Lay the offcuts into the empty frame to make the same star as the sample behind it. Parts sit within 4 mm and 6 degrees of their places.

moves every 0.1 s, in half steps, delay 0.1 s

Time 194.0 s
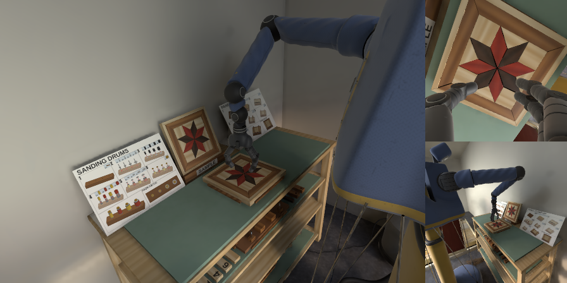C527 R519663503499600501593501464080t500449677i515551678m485551678e574522578

R523410556e585440530
R521424550500500498500e576452523
R513440537
R508460523
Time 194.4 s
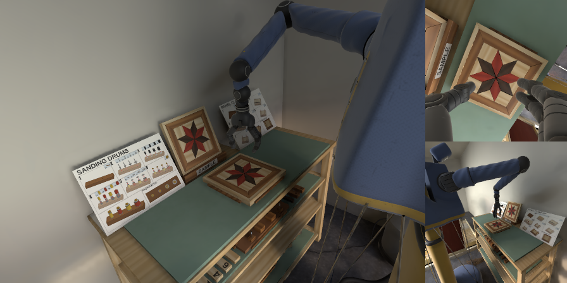C527 R524644515499600501593501464084t500446677i515552678m485553678e591510584

R505478510
R502492502
hold
hold
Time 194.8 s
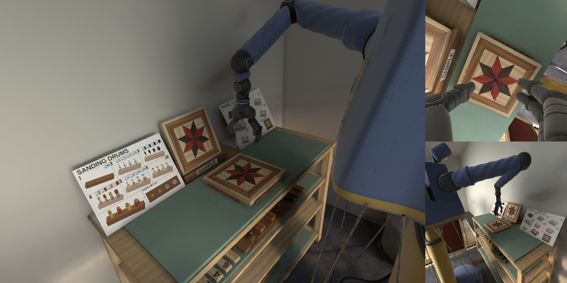C527 R525639519500600500593500464084t500446677i515552678m485553678e596507585

hold
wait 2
R499496494
hold
hold
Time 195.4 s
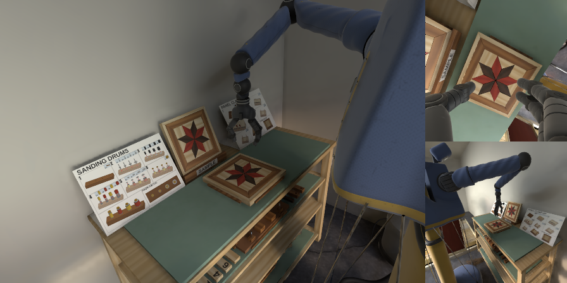C527 R525639519500600501593500464084t500446677i515552678m485553678e596507585

R502498498
hold
hold
hold
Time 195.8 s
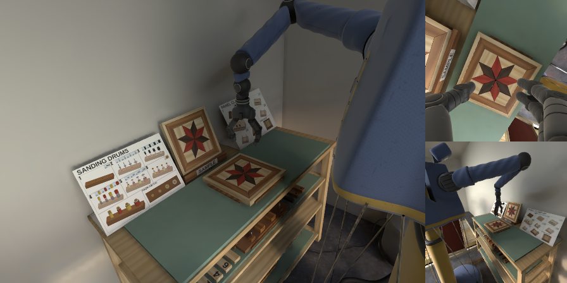C527 R525639519500600501593500464084t500446677i515552678m485553678e596507585

hold
hold
hold
hold
